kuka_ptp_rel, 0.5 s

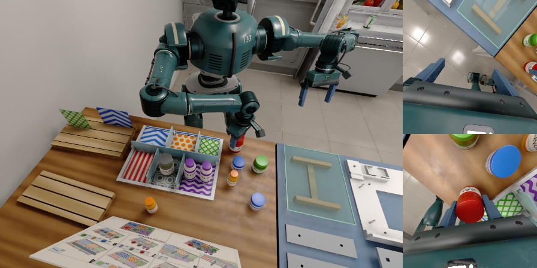R joints 89 21 -94 106 -92 86 49, 394 -25 56, 1 0 -100, 58 -81 0, 55. L joints 89 78 -66 135 91 -97 57, 356 292 185, 30 0 -95, 1 -100 0, 110. Torso joints 365. Base. Camera 831 -300 710, -60 16 -78, 22 97 3

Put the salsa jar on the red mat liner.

R: PTP_REL {A1 3.33, A2 2.53, A3 3.11, A4 1.78, A5 4.14, A6 3.30, A7 -0.87}
R: GRIP(42.9)
L: PTP_REL {A1 0.03, A2 -0.06, A3 0.01, A4 0.04, A5 0.01, A6 -0.05, A7 0.08}
